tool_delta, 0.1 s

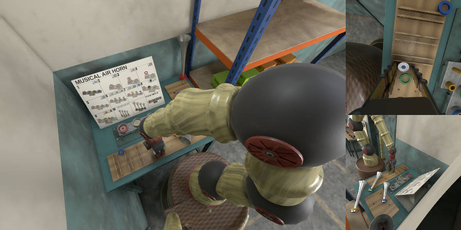R -80 745 225, 0 100 0, -59 0 80, 42. Camera 774, 0 86 51, 100 0 0

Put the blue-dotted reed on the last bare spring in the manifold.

R500500500500500500490
